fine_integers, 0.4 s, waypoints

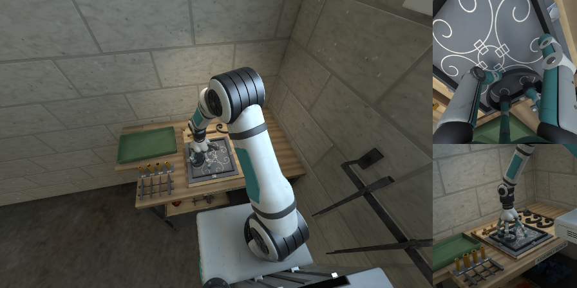R 532 164 72, 0 0 -100, -2 100 0, 66, tips 0 -23 146, 90 -29 145, 30 41 146, -29 40 146, -90 -29 145. Base. Camera 16 175 854, 59 -11 -80, -18 -98 0
53175,16439,7171,317,-31374,61,6556,0,-2255,14605,8976,-2924,14457,2968,4092,14617,-2909,3973,14640,-8976,-2920,14458,0,0,0

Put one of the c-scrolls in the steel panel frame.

53480,16387,6368,455,-31411,-327,5114,0,-898,13960,9010,-2940,14459,2018,2756,14325,-1851,2649,14249,-9010,-2937,14461,5,1,-1
